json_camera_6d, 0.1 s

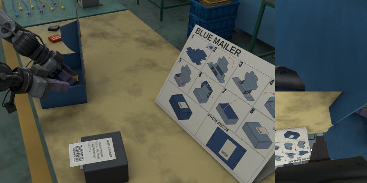R -219 -14 835, 59 10 80, -69 -44 57, 0. L -257 -55 1094, 62 52 58, -23 -59 78, 39. Base. Camera 1489, 0 -80 -60
{"right": {"position": [-0.219, -0.014, 0.835], "rotation": [-0.404, 0.894, 0.191, -0.695, -0.436, 0.572], "gripper": 0.000}, "left": {"position": [-0.257, -0.055, 1.094], "rotation": [-0.746, 0.618, 0.247, -0.230, -0.588, 0.775], "gripper": 0.039}, "base": [0.000, 0.000, 0.000]}

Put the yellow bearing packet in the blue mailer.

{"right": {"position": [-0.219, -0.014, 0.835], "rotation": [-0.404, 0.895, 0.192, -0.695, -0.436, 0.572], "gripper": 0.000}, "left": {"position": [-0.257, -0.056, 1.095], "rotation": [-0.747, 0.618, 0.247, -0.230, -0.588, 0.776], "gripper": 0.054}, "base": [0.000, 0.000, 0.000]}
